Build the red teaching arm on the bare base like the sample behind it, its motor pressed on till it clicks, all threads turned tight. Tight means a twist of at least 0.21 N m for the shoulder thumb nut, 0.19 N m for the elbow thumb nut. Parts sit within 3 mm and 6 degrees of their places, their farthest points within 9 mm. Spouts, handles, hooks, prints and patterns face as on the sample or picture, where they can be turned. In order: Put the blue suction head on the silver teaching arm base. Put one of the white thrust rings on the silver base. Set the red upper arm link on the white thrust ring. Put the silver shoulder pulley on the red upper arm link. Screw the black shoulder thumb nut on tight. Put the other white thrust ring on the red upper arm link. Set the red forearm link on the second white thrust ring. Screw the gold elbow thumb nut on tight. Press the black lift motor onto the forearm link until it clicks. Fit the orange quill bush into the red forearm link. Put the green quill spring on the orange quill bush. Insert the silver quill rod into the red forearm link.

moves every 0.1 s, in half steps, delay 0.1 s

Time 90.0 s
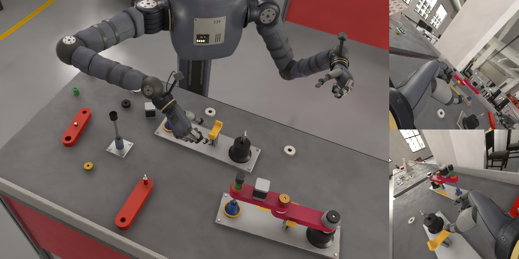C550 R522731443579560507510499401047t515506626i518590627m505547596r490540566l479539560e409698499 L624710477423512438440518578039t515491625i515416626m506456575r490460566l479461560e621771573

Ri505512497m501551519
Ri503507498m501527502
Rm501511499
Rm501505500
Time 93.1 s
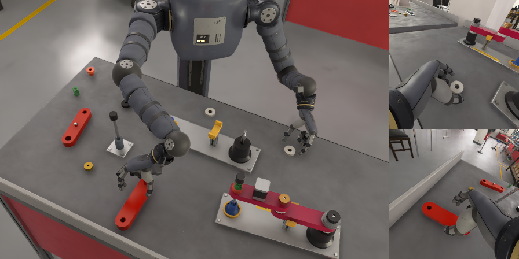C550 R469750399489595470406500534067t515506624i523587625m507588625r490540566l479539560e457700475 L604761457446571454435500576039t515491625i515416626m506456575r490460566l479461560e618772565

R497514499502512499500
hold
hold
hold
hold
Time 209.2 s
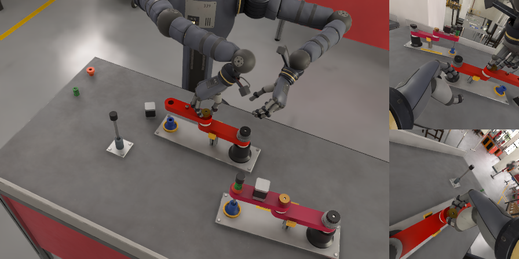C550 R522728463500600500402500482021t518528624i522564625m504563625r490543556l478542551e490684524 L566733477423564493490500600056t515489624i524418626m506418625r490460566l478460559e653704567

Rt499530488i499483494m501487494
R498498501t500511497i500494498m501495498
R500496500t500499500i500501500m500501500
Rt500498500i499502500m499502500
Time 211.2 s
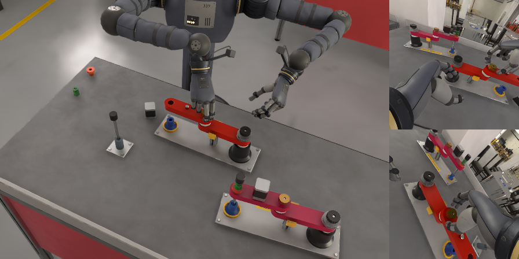C550 R522728463500600499518499402045t515517624i523577626m506576625r490540566l479539559e443683522 L566733477423564493490500600056t515489624i524418626m506418625r490460566l478460559e653704567

hold
R500502500t500504500i500496500m500496500
R500502500t500505500i500495500m500495500
R501502502i500495500m500495500
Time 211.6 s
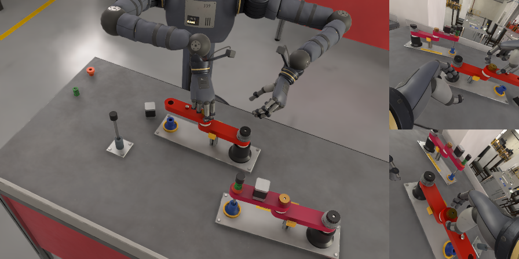C550 R522728463501600500518499402039t515520624i523573626m506573625r490540566l479539559e443683521 L566733477423564493490500600056t515489624i524418626m506418625r490460566l478460559e653704567

Rt500504500i500495500m500495500
Rt500504500i500495500m500495500
R500500500i500494500m500495500
Rt500504500i500494500m500495500
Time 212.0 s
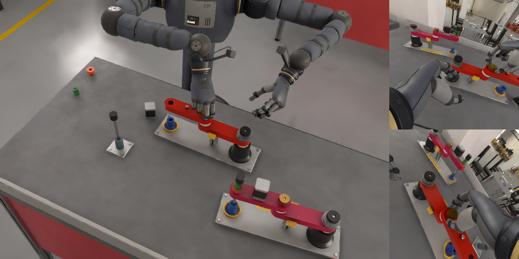C550 R523728464500600500518499402030t515524624i523568626m506568625r490540566l479539559e443683521 L566733477423564493490500600056t515489624i524418626m506418625r490460566l478460559e653704567

Rt500504500i500494500m500501500
Rt500501500i500500499m500501500
Rt501514496i499492497m500492497r500500499l500500499
Rt502526491i498485495m499485495r500500497l500500497
R500500500500502500500t502524492m499487495l501500497e503492501
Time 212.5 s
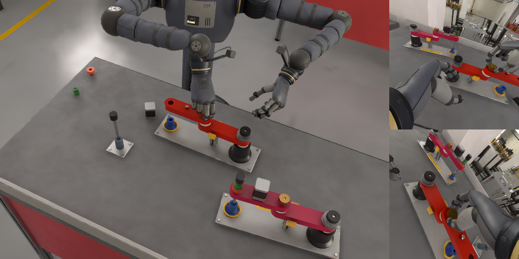C550 R523728463500600500518500402023t516527624i524565625m506566625r490540565l478539558e444683521 L566733477423564493490500600056t515489624i524418626m506418625r490460566l478460559e653704567

R500498500500516500500t502527490i498484495m499486494r500500497
R498498501500530500500t503528490r500500497l501501498
R497498499500536500500t504528489m500486494l500500498
R497498499500538500500t504529489r500500497l500500498
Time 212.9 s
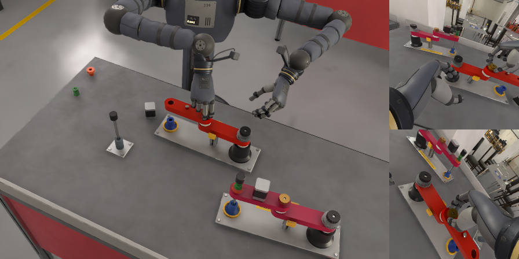C550 R523728463500600500503500400022t514528624i525564625m506565625r490540562l479540555e446682521 L566733477423564493490500600056t515489624i524418626m506418625r490460566l478460559e653704567

R497498499500538500500t504530488i496484494m500485494l500500498
R498498501501538502500r500501497l500501498
R497500502501538502500t505531487i497483494m499484493l500501498e533490500
R497500502500538500500t505532487r500501498
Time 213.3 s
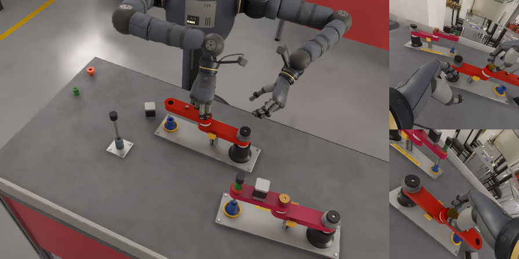C550 R523728463500600500474500403022t515528624i524564625m507565625r490541558l479540553e453680520 L566733477423564493490500600056t515489624i524418626m506418625r490460566l478460559e653704567

R497498502500538500500t505534485i497481493m498483492r500501498l500501499
R498498501500534500500t505538483i495479492m498481491l500501499
R498500501500520500500r499501499
Rt505537482r499501499
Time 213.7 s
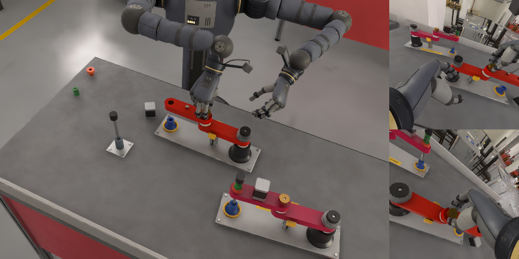C550 R523728463500600499449500414022t515528624i523564625m505564625r490542556l478542551e461680520 L566733477423564493490500600056t515489624i524418626m506418625r490460566l478460559e653704567

hold
hold
R497498502501514502500
R497498502501530502500
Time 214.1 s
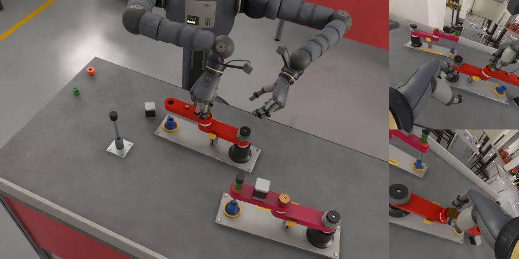C550 R523728463500600499448500415022t517528624i522565626m505564625r490542556l478542551e461680520 L566733477423564493490500600056t515489624i524418626m506418625r490460566l478460559e653704567

R497498502500534500500e533498502
R497498502502534499500
R497498502502534499500t502537483i498477491r500501500
R497498502500530500500
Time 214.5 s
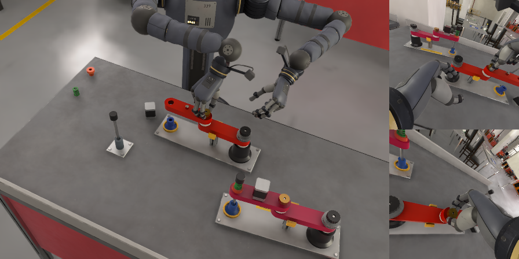C550 R522728463500600500428500431022t517528624i522565626m505564625r490542556l478542551e469680520 L566733477423564493490500600056t515489624i524418626m506418625r490460566l478460559e653704567

R497498502500518500500
hold
hold
R497498502500514500500
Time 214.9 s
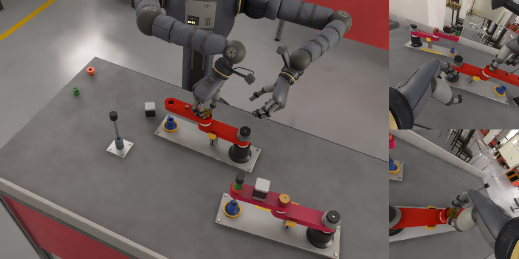C550 R523728463500600500420500440021t516528624i523564626m505564625r490543556l478542551e473681521 L566733477423564493490500600056t515489624i524418626m506418625r490460566l478460559e653704567

R497498502500530500500
R497500502502534499500
R497498502502534499500
R498498504500534500500
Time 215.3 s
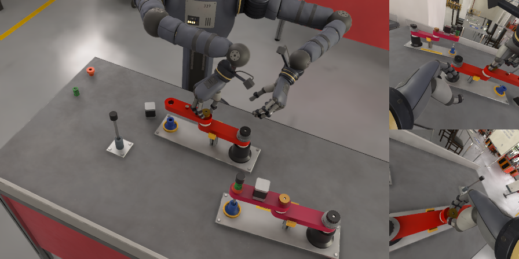C550 R522728463501600500409500458021t516528624i523564626m505564625r490543556l478542551e478682521 L566733477423564493490500600056t515489624i524418626m506418625r490460566l478460559e653704567

R498500504501532502500t502537483i497478491
R498498504503518501500
R498498504502506499500
hold
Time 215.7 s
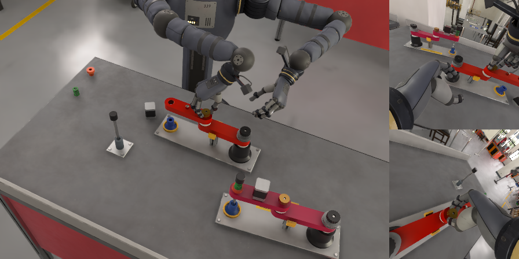C550 R523728463500600500403500475022t516528624i523564625m505564625r490543556l478542551e486685523 L566733477423564493490500600056t515489624i524418626m506418625r490460566l478460559e653704567

hold
R498498504t500529489i499483494m500487494
R497496502t500510497i500494498m500495498
Rt500499500i499501500m500501500
R498496501500494500500t500499500i499503500m500502500
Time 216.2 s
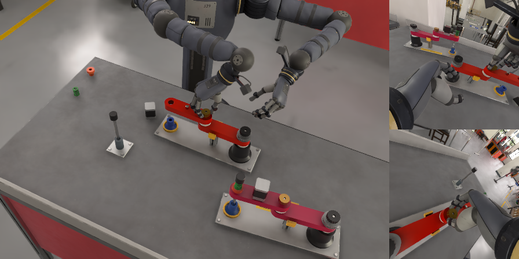C550 R522728463500600500403500475024t516526624i523565625m505565625r490543556l478542551e487685523 L566733477423564493491500600056t515489624i524418626m506418625r490460566l478460559e653704567

R499496503500470500500t500498500i499504500m500504500e464480493
R498498501500444500500t500497499i499504500m500504500
R497500499500432500500t499490500i500510500m501511500r500498503l501498502
R500500500499430498500m501508500r500499503l500499503
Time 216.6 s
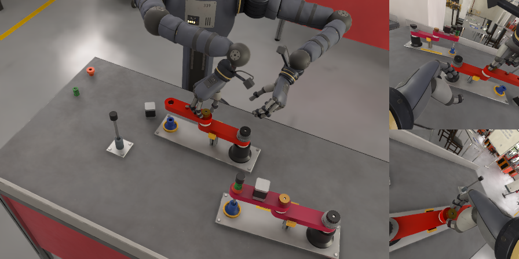C550 R522728463500600500414500449032t516523624i522569626m505569625r490543556l478542551e479681522 L566733477423564493491500600056t515489624i524418626m506418625r490460566l478460559e653704567

R501500502501432497500t499495500i501505500r500498506l500498506
R501500502502432499500i501501500r500500504l500500504e430490498
R500500500500432500500t500501500m501501500r500500502
R498498501500436500500r500500502l501500502
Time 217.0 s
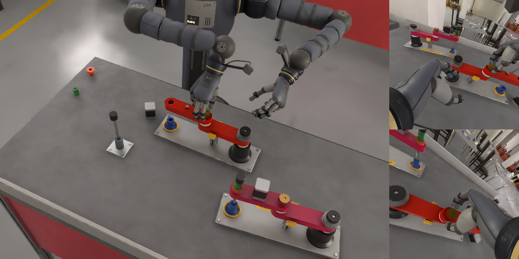C550 R522728464500600500451500413046t515516624i523577626m506576625r490541562l478540557e463679520 L566733477423564493491500600056t515489624i524418626m506418625r490460566l478460559e653704567

R498498501500460500500r500500502
Rr500500502
R502500499r500500502l500500501
hold
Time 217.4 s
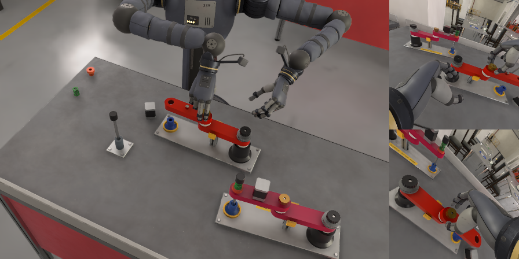C550 R522728464500600500474500404045t515517624i524577626m507577625r490541564l478540558e454680521 L566733477423564493490500600056t515489624i524418626m506418625r490460566l478460559e653704567

Rt500504500i500495500m500496500r500499502l500499501
R500502500t500505500i500494500m500495500r500499501
R502504499i500494499
Rt500504500i500494500m500495500
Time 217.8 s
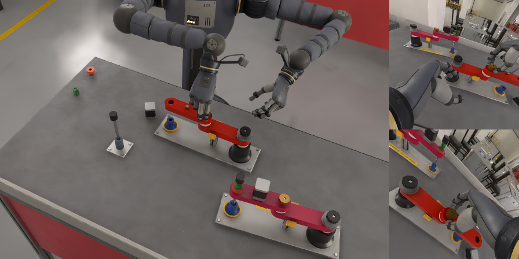C550 R522728463500600500473500404036t515521624i524571625m507572625r490540566l478539559e454680520 L566733477423564493490500600056t515489624i524418626m506418625r490460566l478460559e653704567

Rt500503500i500495500m500495500
Rt500503500i500496500m500495500
Rt500503500i500495500m500495500
Rt500504500i500495500m500495500
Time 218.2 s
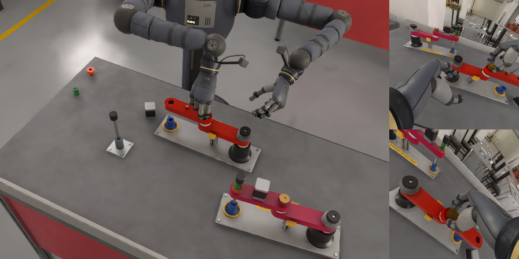C550 R522728463500600500473500404027t515524624i524566626m507567625r490540566l478539559e455680520 L566733477423564493490500600056t515489624i524418626m506418625r490460566l478460559e653704567

Rt500504500i500500499m499500500
Rt501514497i499493498m499494498r500500499l501501499
Rt503529490i498486495m499487494r500500497l501501497
Rt504539482i497479492m499480490
R500500500500502500500m500481491r500500497l501500497
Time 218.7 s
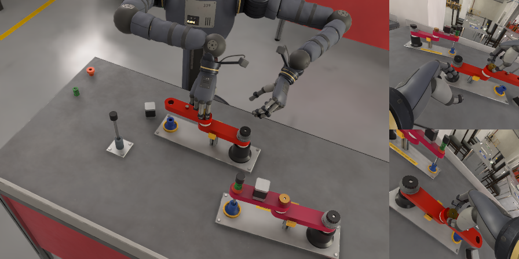C550 R523728463500600500473500404023t515527624i524564625m506565625r490540565l479539558e455680520 L566733477423564493490500600056t515489624i524418626m506418625r490460566l478460559e653704567

R498498501500516500500t504538482i496478491m500480491r500500497
R497498499500530500500l500500498
R497500499500536500500r500500497l500500498e534490501
R498498501500538500500
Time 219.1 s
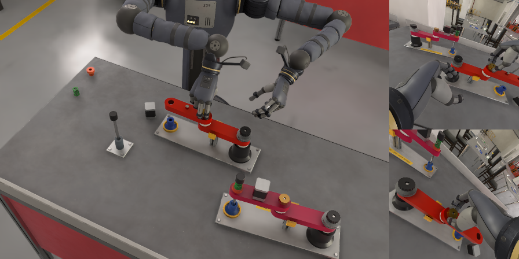C550 R523728463500600500459500409021t515528624i523564625m505564625r490540561l479540555e459679520 L566733477423564493490500600056t515489624i524418626m506418625r490460566l478460559e653704567

R497498502500538500500m501481491r500501497l500501498
R497500502500538500500
R497498502500538500500
R497498502500536500500r500501498l500501498
